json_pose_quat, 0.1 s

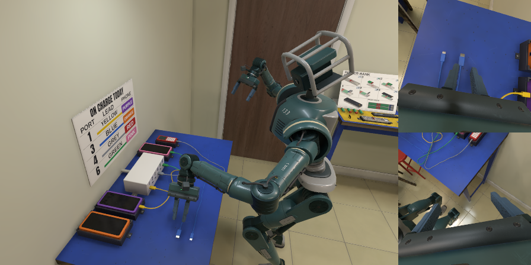R 338 -254 259, 37 44 -82, 77 -64 0, 110. L 472 499 52, 1 58 -82, 100 0 1, 26. Base. Camera 289 1052 782, 18 -83 -52, -97 -24 4
{"right": {"position": [0.338, -0.254, 0.259], "rotation": [0.127, -0.863, -0.406, -0.272], "gripper": 0.110}, "left": {"position": [0.472, 0.499, 0.052], "rotation": [0.210, -0.674, -0.674, -0.218], "gripper": 0.026}, "base": [0.000, 0.000, 0.000]}

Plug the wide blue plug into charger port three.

{"left": {"position": [0.469, 0.507, 0.042], "rotation": [0.215, -0.656, -0.691, -0.213]}}
